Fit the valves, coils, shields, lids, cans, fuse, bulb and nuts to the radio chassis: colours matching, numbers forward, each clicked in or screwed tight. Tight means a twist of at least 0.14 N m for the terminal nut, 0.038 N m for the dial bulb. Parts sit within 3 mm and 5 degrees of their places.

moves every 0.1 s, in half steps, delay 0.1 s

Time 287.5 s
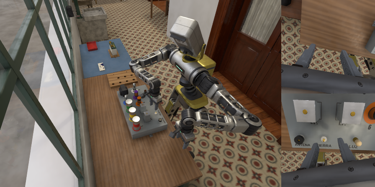C543 R516720459500600499440501580046e483676526 L553704373500600500466500594060e624660372

R445480585503484500500
R444480584500484500500
R442480583500484500500
R441482581503484500500
R439482580501484501500
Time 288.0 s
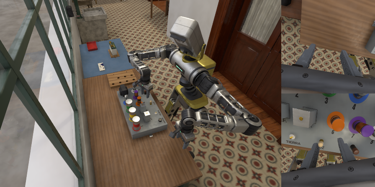C543 R500715482500600499428500569046e480672553 L553704373500600500466500594060e624660372

R438482579500482500500
R435484579500482500500
R434488577500482500500
R434492577501482501500
R432496576503482500500
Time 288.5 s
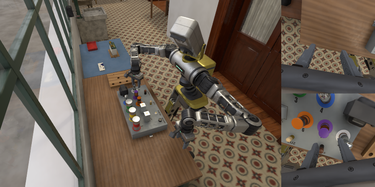C543 R482710504500600499417500556046e487668577 L553704373500600500466500594060e624660372

R431502575501484499500
R430512572500484500500
R430522569499484501500
R433534566501484501500
R435548560501484501500
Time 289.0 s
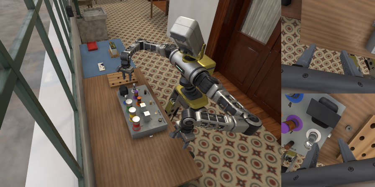C543 R463714524500600499410501543046e495668590 L553704373500600500466500594060e624660372

R445566550500486500500
R456578541500488500500
R470580527500490503500
R485574514500490503500
R495562506
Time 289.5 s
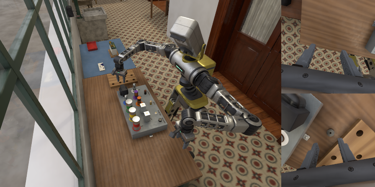C543 R451733536500600500405500532046e497673591 L553704373500600500466500594060e624660372

R496548502500496500500e497508495
R499534499
R501522499
R501512499
R500504500
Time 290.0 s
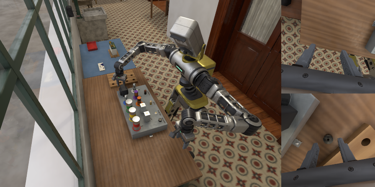C543 R450743536500600500404500529046e496675590 L553704373500600500466500594060e624660372

hold
hold
R500512500
R499526501
R499532501
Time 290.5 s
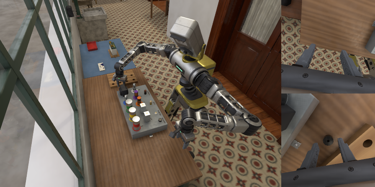C543 R450747536500600500404500529046e496676589 L553704373500600500466500594060e624660372

R500530500
R501522499
R500512500
hold
hold
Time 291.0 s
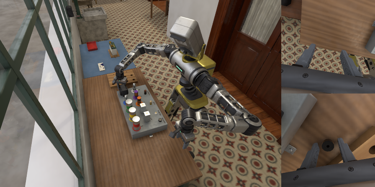C543 R450752536500600500404500529046e496678589 L553704373500600500466500594060e624660372

R500500500500500500494
hold
R500500500500500500494
hold
R500500500500500500494
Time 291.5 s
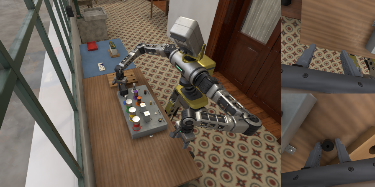C543 R450752536500600500404500529034e496678589 L553704373500600500466500594060e624660372

hold
R500500500500500500494
hold
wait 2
R501482499500496500500
R501462499500486500500
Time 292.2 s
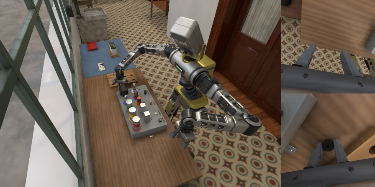C543 R450751536500600500404500529027e496677589 L553704373500600500466500594060e624660372

R504438496500470500500
R509420490500456500500
R517410478500444500500
R528410466500436500500
R537420458500430500500
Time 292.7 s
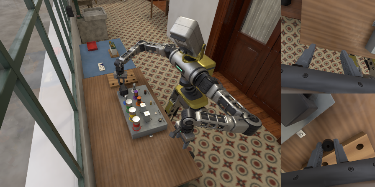C543 R452734533500600500400500496027e496672591 L553704373500600500466500594060e624660372

R544434451501428499500
R548448443501428499500
R550458440499426499500
R552468439499426499500e477486469
R553476437500428500500e475490465
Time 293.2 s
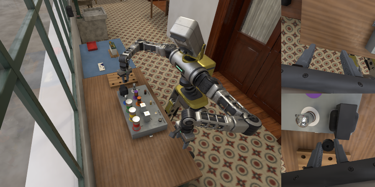C543 R465716520500600500426500433027e492668586 L553704373500600500466500594060e624660372

R553482437500428500500
R553488440500428500500
R552492439500428500500
R552496439500428500500
R552498439499428499500
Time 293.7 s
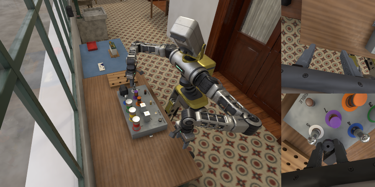C543 R479711503499600500487500401027e485668574 L553704373500600500466500594060e624660372

R553500437499426499500
R554500436500426500500
R554500436500428500500
R554502436500428500500
R556504434500428500500
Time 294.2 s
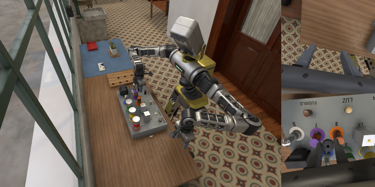C543 R496711483500600500560500420027e479669550 L553704373500600500466500594060e624660372

R560506430500428500500
R562506427499428499500
R564510426499428499500
R564514428500432500500
R559520434500444500500
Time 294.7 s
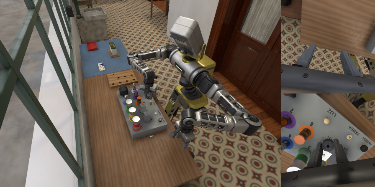C543 R513714464500600500597500478027e482670525 L553704373500600500466500594060e624660372

R548524443499454499500
R532528461499466499500
R520530478497476500500
R509528490499488501500
R503524497500496500500
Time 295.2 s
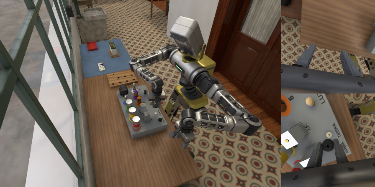C543 R523721452500600500599500513027e486672514 L553704373500600500466500594060e624660372

R500514500
hold
hold
R500514500500492500500
R500528500500484500500
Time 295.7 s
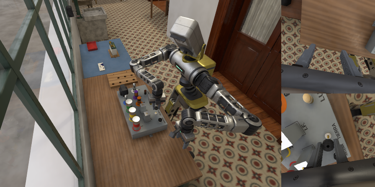C543 R523724452500600500599500514027e486674514 L553704373500600500466500594060e624660372

R500534500500488500500
R500532500
R500524500
R500516500
hold
